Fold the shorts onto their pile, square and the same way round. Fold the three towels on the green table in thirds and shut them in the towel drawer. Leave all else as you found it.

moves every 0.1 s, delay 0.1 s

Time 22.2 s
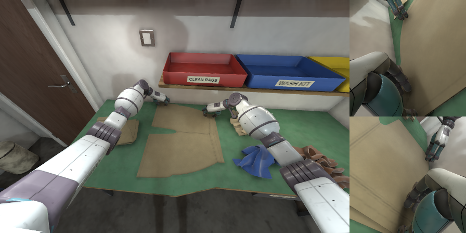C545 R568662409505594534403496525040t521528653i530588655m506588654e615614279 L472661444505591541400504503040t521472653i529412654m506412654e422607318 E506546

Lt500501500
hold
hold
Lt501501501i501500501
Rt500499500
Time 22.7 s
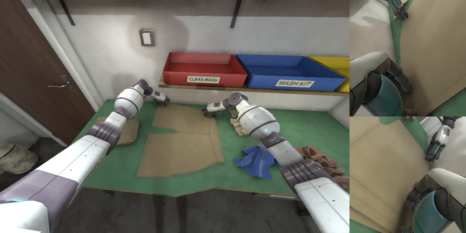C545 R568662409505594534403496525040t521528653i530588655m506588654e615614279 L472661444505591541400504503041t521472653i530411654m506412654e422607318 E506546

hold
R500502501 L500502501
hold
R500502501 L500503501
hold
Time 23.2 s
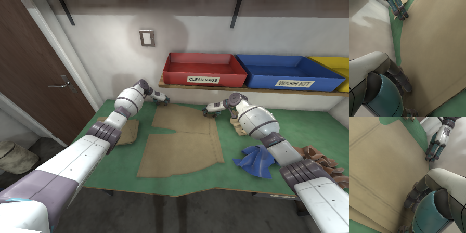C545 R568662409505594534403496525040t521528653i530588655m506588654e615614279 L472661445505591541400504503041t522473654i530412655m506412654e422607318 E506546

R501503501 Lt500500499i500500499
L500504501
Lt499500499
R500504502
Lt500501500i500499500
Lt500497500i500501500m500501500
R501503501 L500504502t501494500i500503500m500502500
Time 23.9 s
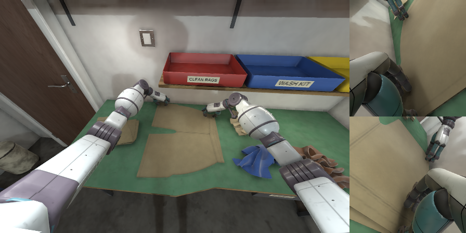C545 R568662410505594534403496526040t521527653i530588655m506588654e615614279 L472661445505591541400504503041t521473653i530412654m506412654e423607319 E506546

Lt501491499i500505500m500503500
Ri501501500
Lt500497500m500502500
hold
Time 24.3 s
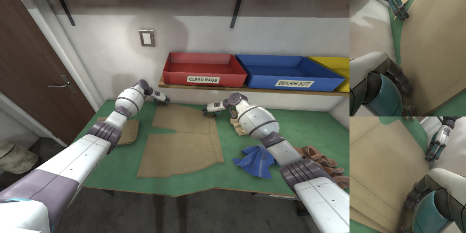C545 R568662410505594534403496525040t521528653i530589655m506588654e615614279 L472661445506591541400505503031t522465652i530414654m506414654e423607319 E506546

Lt499502501i500502500
Ri500499500 Lt500501500m500501500
R500504501t500503500i500496500m500496500 Lt500492498i500508499m500504499
Rt500504500i500495500m500495500 Lt502480494i500516496m500508498
Ri500495500 L499505501t503470489i499523493m500511496
Rt500505500i500494500m500495500 Lt503476491i499520494m500510497
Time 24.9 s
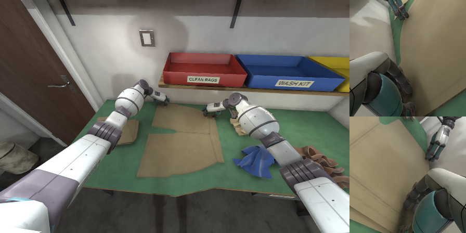C545 R568662410505594534403496526037t521529653i530587655m506584654e615614279 L472661445506591541400505503012t523454649i530422653m506421653e423607319 E506546

R500504501t500505500i500493500m500495500 Lt501486495i500512496m500507498
R500504501500500500500t500505500i500493499m500495500 L500503501t501491497i500511497m500505499
Rt500505500i500497499m500495500 Lt498519507i501490503m500493504
R501501501t500505500m500495500 L500501501t498516507i500493503m500495504
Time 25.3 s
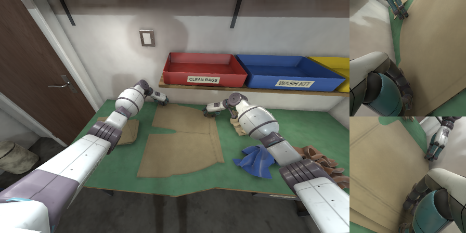C545 R567662410504594534403495526028t521533653i530584655m506579654e615614279 L472662445505591541400505503000t523443646i530429651m506430650e423607319 E506546

Rt501506500m500495500 L500501501500500500500t498511506i500496503m500498503
Rt501506500m500495500 Lt500500502i500498502m500503501
Rt500506500m500495500 L500503500t500496501i500500502m500504501
Rt500506500m500495500 Lt500495500i500501501m500504500
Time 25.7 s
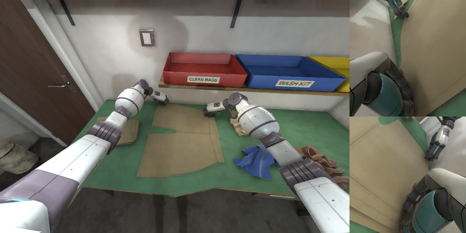C545 R567662409505594534403496526019t521538654i530583655m506573654e615614279 L472661445506591541400505503009t521455653i530427654m506427654e423607318 E506546

Rt500506500m500495500 Lt500495500i500502501m500505500
R499502501t500506499m500495500 Lt500495500i500504501m500506500
R500503501t500506499m500495500 Lt500496500i500504500m500505500
R500504501t500506500m500495500 L499505501t500496500i500506500m500505500
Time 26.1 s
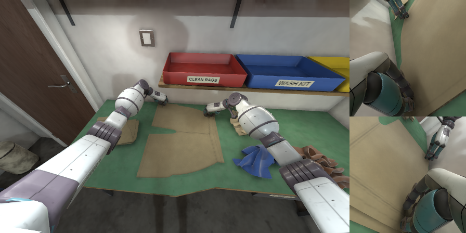C545 R567662410505594534403496525010t521544654i530583654m506567655e615614279 L472661445506591541400505503000t521450653i529429655m506433655e423607318 E506546

R500504502m500495500 Lt500495500i500507500m500506500
Rt500505500m500496500 Li500507499
Rt500507499 Li500508498m500501499
R500505502t501505499i500499500 Lt502483494i500515495m501506497
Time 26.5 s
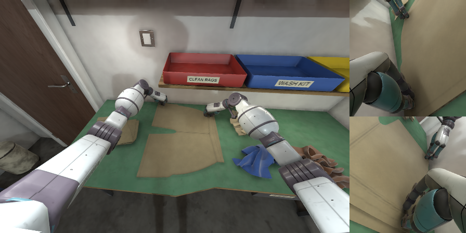C545 R567662410505594534403495525003t521548654i530583654m506561655e615614280 L472661445506591541400505503000t521448654i529432656m506438655e423607319 E506546

Rt502517494i500491498m500495497 Lt503471488i499523491m501510495
Rt504528488i499483495m501491495 Lt504465483i499528488m501513494
Rt504533484i499479493m501488493
Rt503525487 L499504502
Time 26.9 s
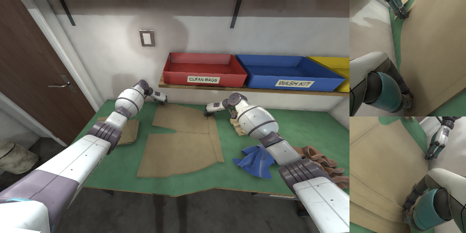C545 R567662410504594534403495525000t523559651i530579653m506559654e615615280 L472661445506591541400505503000t520445653i527433656m505440654e423607319 E506546

Rm501492495 Lt505467484
L499506500
Rm501496498 Li499527488
hold
